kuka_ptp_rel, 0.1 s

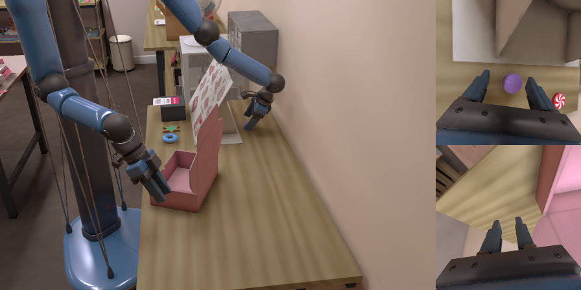R joints 3 2 90 14 -65 -28, 548 -188 891, 46 20 -87, -39 92 0, 30. L joints 31 33 28 -14 -89 13, 383 463 813, -51 -3 -86, -57 76 31, 72. Torso joints 810. Base. Camera 1249 -804 1569, -55 67 -50, 78 63 -1

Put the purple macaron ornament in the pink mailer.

R: PTP_REL {A1 0.07, A2 0.01, A3 -0.04, A4 0.06, A5 0.01, A6 -0.08}
L: PTP_REL {A1 1.06, A2 -0.14, A3 -0.12, A4 0.87, A5 0.81, A6 -0.30}
